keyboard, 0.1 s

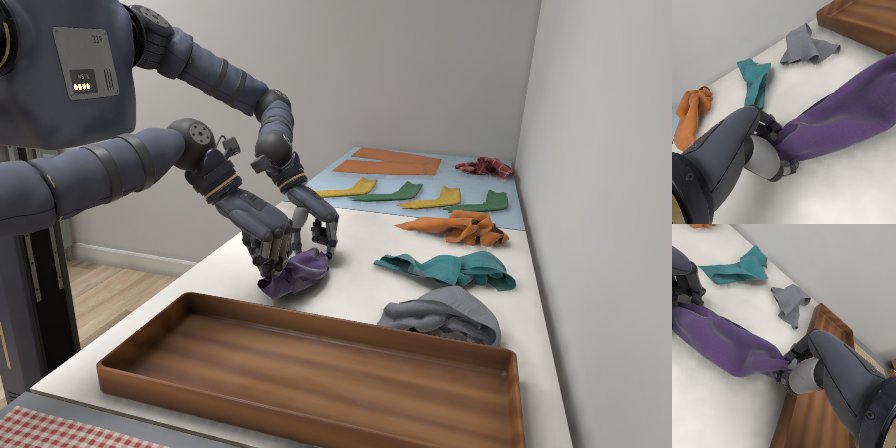R -92 333 696, 2 100 5, 98 -1 -21, 0, tips 16 41 123, 16 56 125, 7 45 63, -10 43 56, -22 42 51. L -30 386 877, -6 98 -20, -96 0 28, 23, tips 16 -20 124, 15 -71 125, 6 -44 69, -10 -41 61, -22 -40 56. Base. Camera 401, 1 34 94, 100 -4 0

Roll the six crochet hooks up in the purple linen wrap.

L> z14 thumb 0 4 0 index 0 -4 0 middle 0 0 2 ring 0 1 1
